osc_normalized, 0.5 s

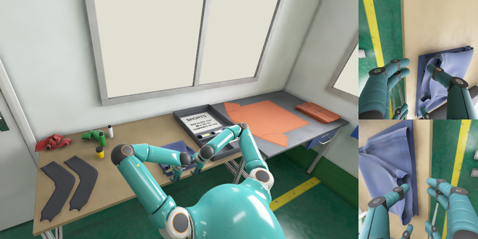R 431 -70 847, 43 0 -90, -90 0 -43, 35, tips 0 -27 145, 12 25 147, -12 26 147. L 437 69 848, 44 0 -90, 90 0 44, 35, tips 0 26 145, 12 -25 147, -12 -25 146. Base. Camera -210 448 1727, 71 -44 -55, -47 -88 8

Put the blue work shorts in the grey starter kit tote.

[0.059, 0.005, 0.356, 0.000, 0.225, 0.000, 0.29, 0.000, -0.017, 0.000, 0.000, 0.025, 0.000, 0.000, 0.018, 0.000, 0.055, -0.005, 0.350, -0.007, 0.229, -0.009, 0.29, 0.000, 0.021, 0.000, 0.000, -0.025, 0.000, 0.000, -0.024, 0.000, 0.000, 0.000, 0.000]
